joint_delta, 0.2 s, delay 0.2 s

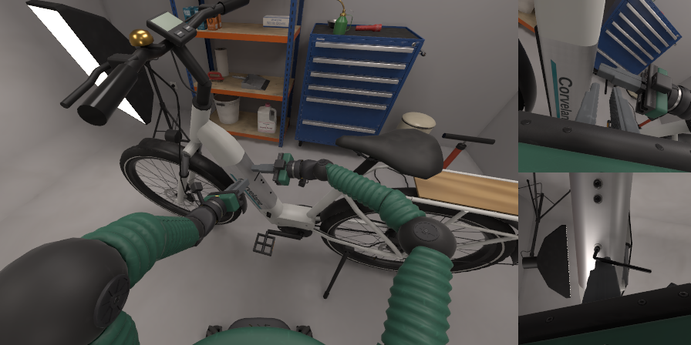R joints 37 69 69 76 14 34 68, 689 16 700, 37 87 -32, -89 24 -39, 0. L joints -19 14 -15 134 -31 -47 47, 587 58 725, 86 -43 -27, -29 -85 44, 18. Torso joints 245. Base. Head 0 44. Camera 115 -1 1236, 72 0 -70, 0 -100 0

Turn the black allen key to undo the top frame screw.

R399546430265447768588500 L500499500500500501500500 B500500500 E499500
